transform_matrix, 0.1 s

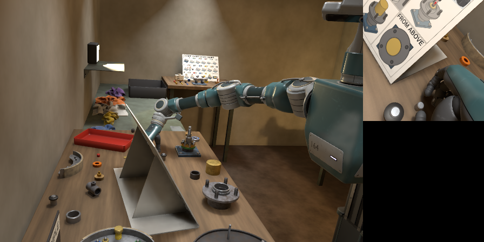R 474 -564 14, -8 12 -99, 76 65 1, 14, tips 17 26 107, 17 68 108, 6 44 74, -10 40 66, -21 39 59. Base. Camera 599 636 555, -19 -94 -29, -98 17 8
matrix: -0.640 0.764 -0.083 0.474 0.755 0.645 0.119 -0.564 0.145 0.013 -0.989 0.014; gripper: 0.014; thumb: 0.017 0.026 0.107; index: 0.017 0.068 0.108; middle: 0.006 0.044 0.074; ring: -0.010 0.040 0.066; little: -0.021 0.039 0.059
base: 0.000 0.000 0.000

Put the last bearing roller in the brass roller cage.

matrix: -0.639 0.764 -0.083 0.475 0.755 0.645 0.117 -0.565 0.143 0.012 -0.990 0.008; gripper: 0.015; ring: -0.010 0.041 0.065
